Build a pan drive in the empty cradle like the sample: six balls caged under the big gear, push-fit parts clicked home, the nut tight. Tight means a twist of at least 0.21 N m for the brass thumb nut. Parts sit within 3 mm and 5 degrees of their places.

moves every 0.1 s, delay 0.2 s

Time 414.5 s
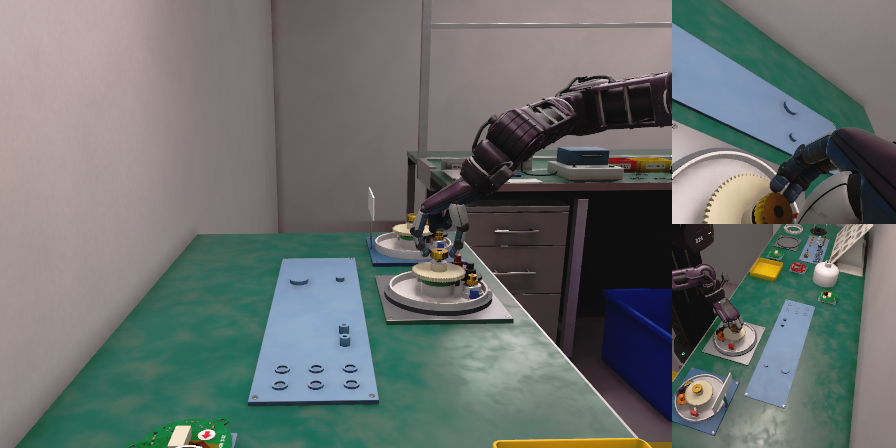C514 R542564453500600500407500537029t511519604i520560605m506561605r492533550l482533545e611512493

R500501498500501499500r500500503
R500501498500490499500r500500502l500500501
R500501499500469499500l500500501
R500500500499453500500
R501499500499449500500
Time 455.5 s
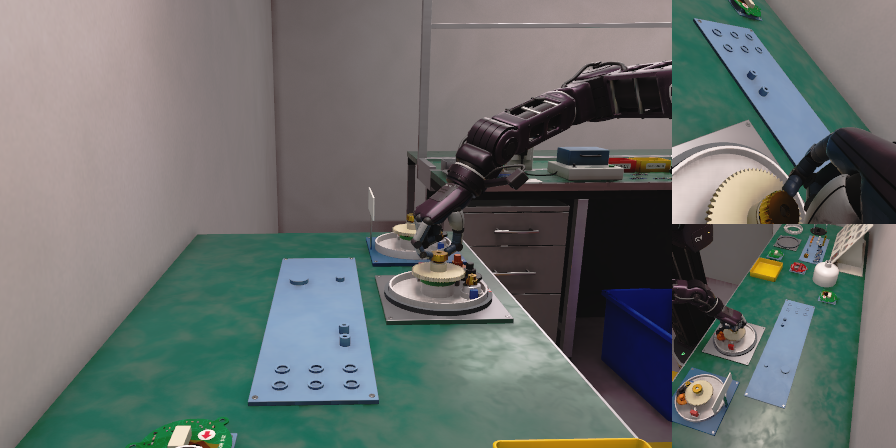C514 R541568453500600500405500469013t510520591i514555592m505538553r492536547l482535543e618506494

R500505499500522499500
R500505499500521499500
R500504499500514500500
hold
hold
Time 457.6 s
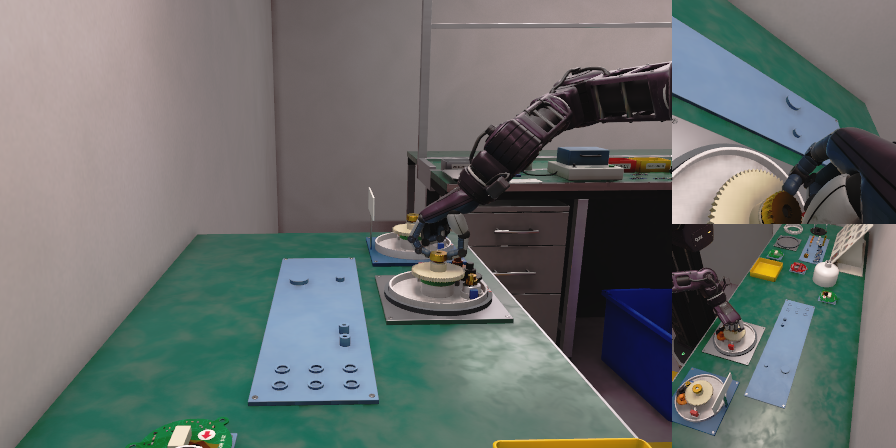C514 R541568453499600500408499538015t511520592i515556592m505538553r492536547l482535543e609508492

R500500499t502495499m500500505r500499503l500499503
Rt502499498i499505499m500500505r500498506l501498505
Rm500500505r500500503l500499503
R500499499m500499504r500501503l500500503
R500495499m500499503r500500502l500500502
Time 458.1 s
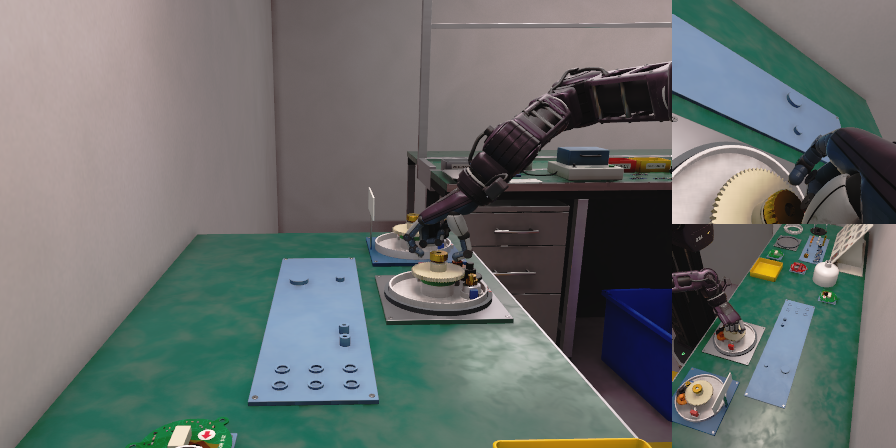C514 R541569453501600500408500539027t512512591i514566591m505537558r492535551l482533547e608508492

R500491499m500500502
R500485499
R500481500t500496502i499506504r500499501l501500501
R498476502t500491506i499509507
R496474504t500492506
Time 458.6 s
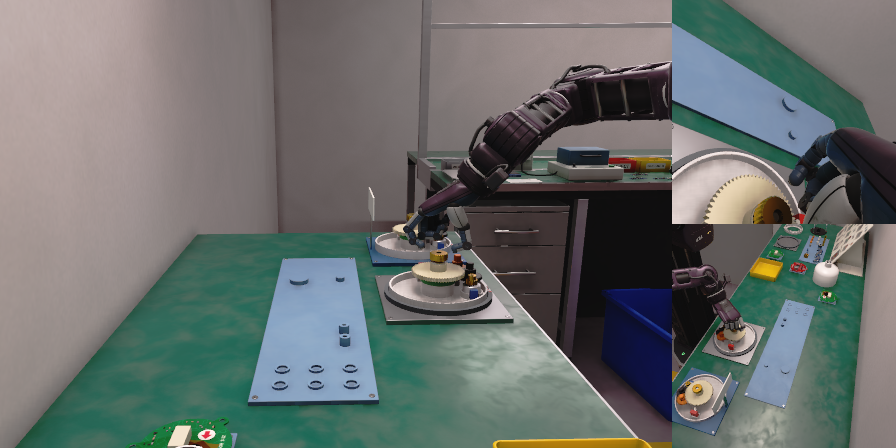C514 R541564453500600500408500539026t513513590i513566591m505537562r492535554l482533549e609507492

R494473505r500500501
R494474505t500497502i500501501
R496483502
R499493500
hold
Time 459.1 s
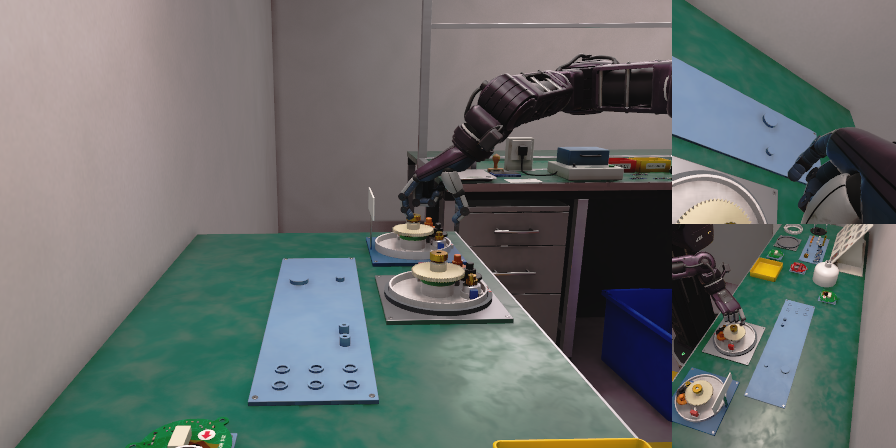C514 R539551456500600500408500539040t513503597i512575598m505537562r492534555l483533550e610504493

hold
hold
hold
hold
R499501499
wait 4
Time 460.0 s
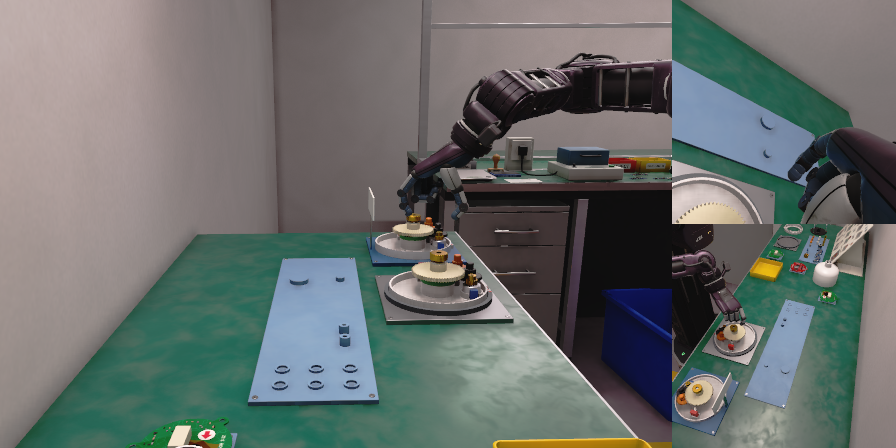C514 R538551456500600500408500539041t513503597i512576598m505537562r492534555l483533550e610503493

hold
hold
hold
hold
hold
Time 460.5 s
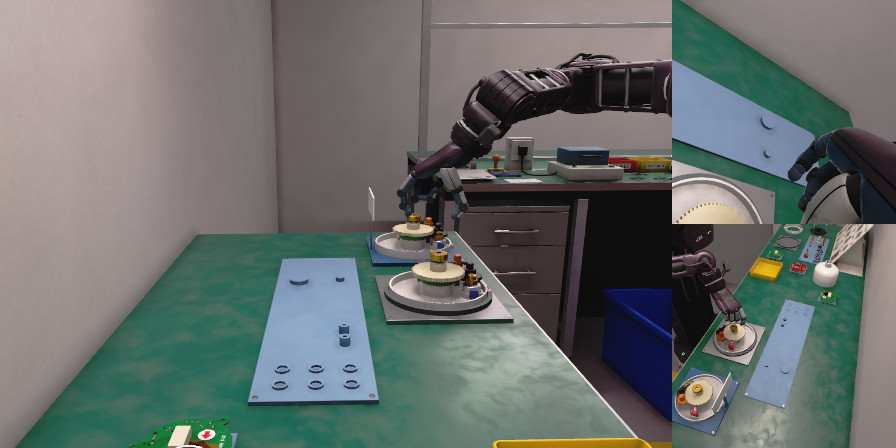C514 R538551456500600500408500539041t513503597i512576598m505537562r492534555l483533550e610503493

hold
hold
hold
hold
hold
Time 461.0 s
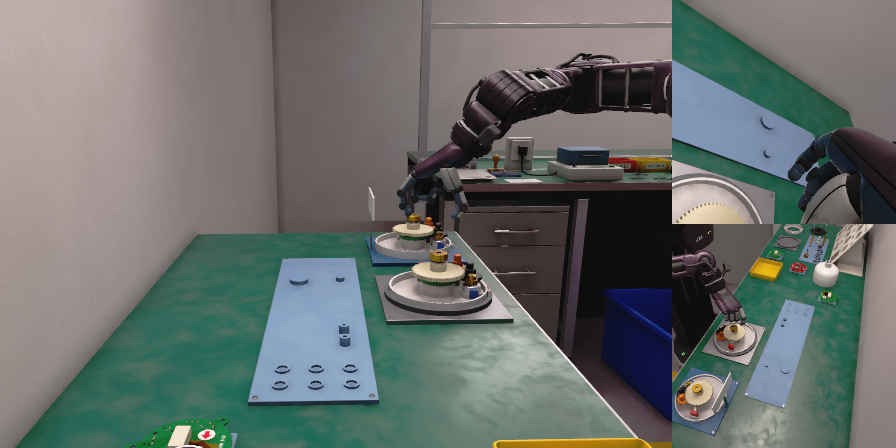C514 R538551456500600500408500539041t513503597i512576598m505537562r492534555l483533550e610503493

done
